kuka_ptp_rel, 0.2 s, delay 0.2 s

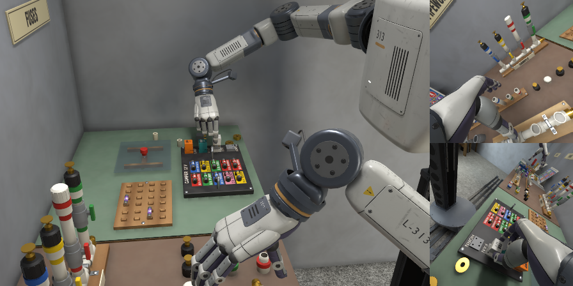R joints 67 74 -95 79 130 -69 -97, 425 -430 67, -12 1 -99, 3 100 0, 13, tips 15 27 125, 15 66 125, 6 44 69, -10 41 61, -21 40 55. L joints 16 53 -11 130 41 -89 37, 472 298 203, 0 1 -100, -100 0 0, 96, tips 15 12 123, 21 -106 124, 4 -106 125, -13 -107 122, -28 -104 102. Torso joints 751. Base. Camera 557 707 629, -10 -88 -46, -99 11 0

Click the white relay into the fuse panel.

R: GRIP(0.0)
